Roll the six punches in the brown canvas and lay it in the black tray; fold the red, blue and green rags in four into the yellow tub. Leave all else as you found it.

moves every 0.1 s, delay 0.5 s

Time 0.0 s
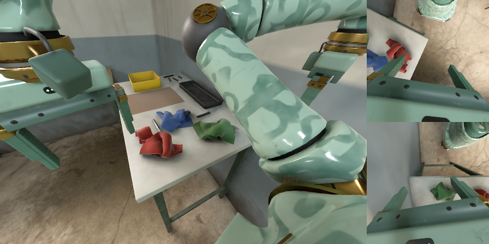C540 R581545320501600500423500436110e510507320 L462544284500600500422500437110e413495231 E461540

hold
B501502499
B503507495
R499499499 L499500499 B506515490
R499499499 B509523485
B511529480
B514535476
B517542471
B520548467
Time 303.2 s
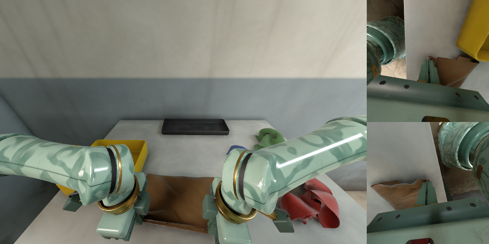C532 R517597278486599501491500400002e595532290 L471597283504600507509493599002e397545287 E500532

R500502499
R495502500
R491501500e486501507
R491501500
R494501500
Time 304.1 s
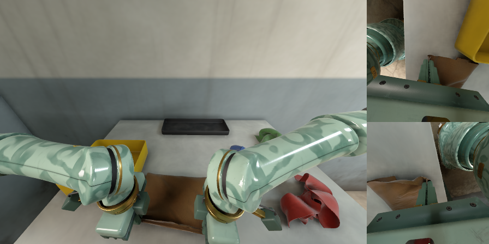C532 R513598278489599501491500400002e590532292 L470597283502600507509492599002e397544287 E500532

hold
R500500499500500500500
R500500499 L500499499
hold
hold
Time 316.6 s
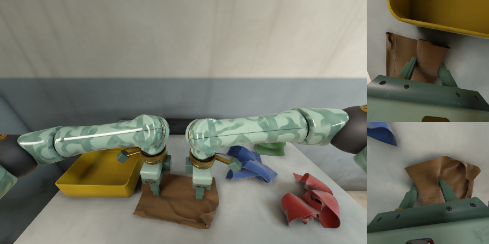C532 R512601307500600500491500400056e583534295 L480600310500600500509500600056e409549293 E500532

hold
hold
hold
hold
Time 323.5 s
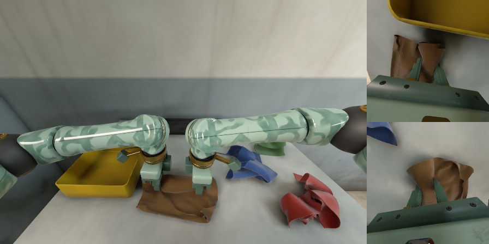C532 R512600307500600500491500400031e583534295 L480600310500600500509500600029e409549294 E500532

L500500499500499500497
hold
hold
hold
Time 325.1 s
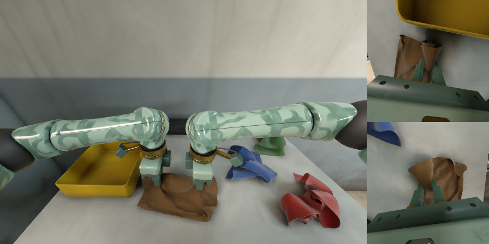C532 R512595307500600500491500400022e583530295 L480594310500600499509501600019e409545294 E500532

R500492502
hold
hold
hold
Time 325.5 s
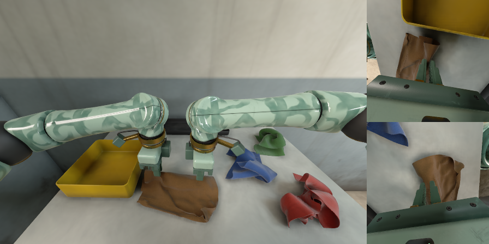C532 R512588309500600500491500400012e583526294 L480587312500600499509501600009e410541294 E500532

L500499499
hold
hold
hold
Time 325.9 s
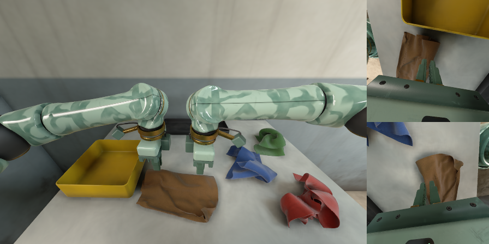C532 R512584311500600500491500400010e583524293 L480583313500600499509501600009e410538294 E500532

hold
R500499499500500500540 L500499500500500500540
R500499499500500500540 L500499500500500500540
R500499500500500500540 L500500499500500500540
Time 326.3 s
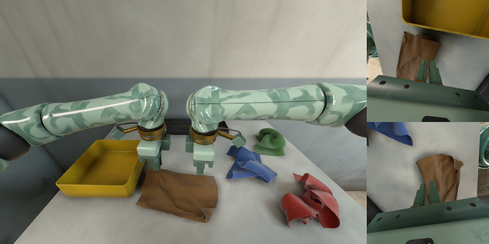C532 R512584311500600500491500400010e583524293 L480583313500600499509501600009e410538294 E500532

R500500500500500500538 L500500499500500500539
hold
hold
R500499499
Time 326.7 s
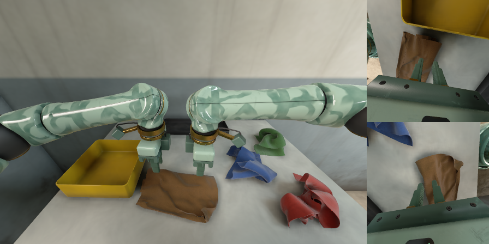C532 R512584310500600500491500400038e583524293 L480583313500600499509501600039e410538294 E500532

hold
hold
R500502498 L501501498
R499504497 L502504497
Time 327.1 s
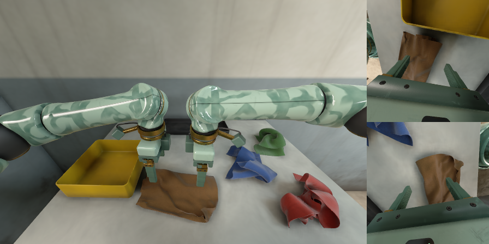C532 R512584311500600500491500400088e583524293 L480583313500600499509501600088e410538294 E500532

R498508495 L502509496
R497512493 L503512494501500500500
R497515493 L503515494
R498517495 L503517495
R499519497 L501519497
R500519499 L500520498
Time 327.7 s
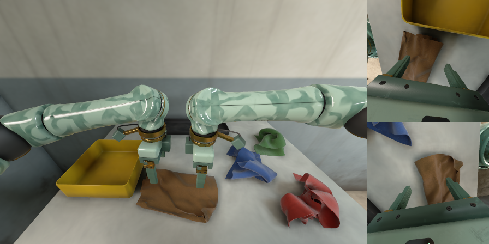C532 R512585310500600500491500400088e582524293 L480584313500600499509501600088e411538294 E500532

R500518500 L500518499
R500515499 L500515499
R500511499 L500510500
R500507500 L500507500
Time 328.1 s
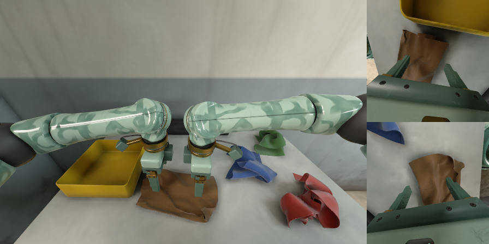C532 R511592308500600500491500400088e582528295 L481591311500600500509500600088e411543294 E500532

hold
L500501499
hold
hold
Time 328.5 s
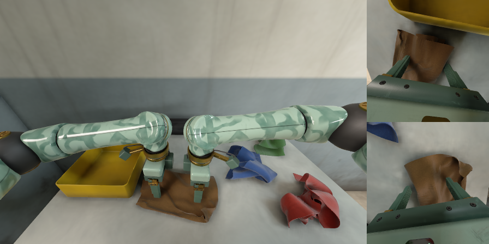C532 R511600307500600500491500400088e582533296 L481599311500600500509500600088e411548294 E500532

hold
hold
R500500499
R500501499
L500500500
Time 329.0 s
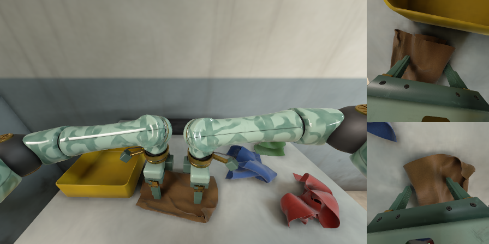C532 R511601308500600500491500400088e582534296 L481600311500600500509500600088e411550294 E500532

R500501499500500500496 L500501500500500500496
L500501499
hold
R500501500 L500500499
R500501500501500500496 L500501500500500500496
hold
R501500500500500500496 L500501500500500500496
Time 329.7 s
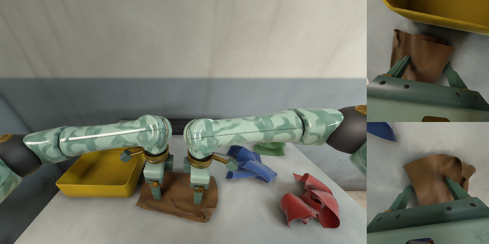C532 R511601308500600500491500400086e582534296 L481601311500600500509500600084e411550294 E500532

R501501500500500500500
R500500500501500500496 L500501500501500500496
hold
R500501500500500500496 L500500500500500500494
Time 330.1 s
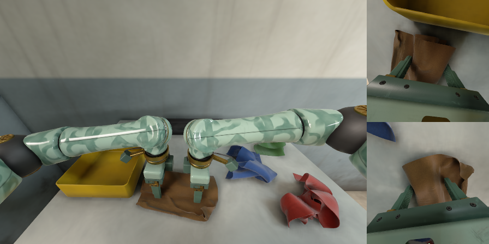C532 R511601308500600500491500400080e582535296 L481601311500600500509500600080e411550294 E500532

hold
R500500500501500500494 L500500500501500500497
R500500500501500500500
R500500500500500500497 L500501500500500500496
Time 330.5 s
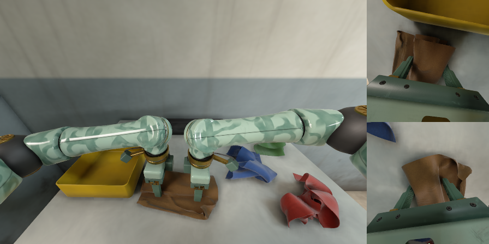C532 R511601308500600500491500400072e582535296 L481601311501600500509500600072e411550294 E500532

hold
R500501500501500500495 L500500500501500500495
hold
R500501500500500500497 L500500500500500500497
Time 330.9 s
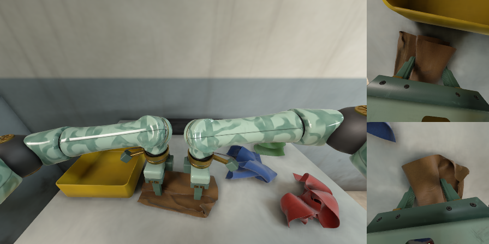C532 R511601308500600500491500400062e582535296 L481601311500600500509500600063e411550294 E500532

R500500500 L500501500
R500500500501500500495 L500501500500500500495
L500500500
R500501500500500500496 L500500500501500500496
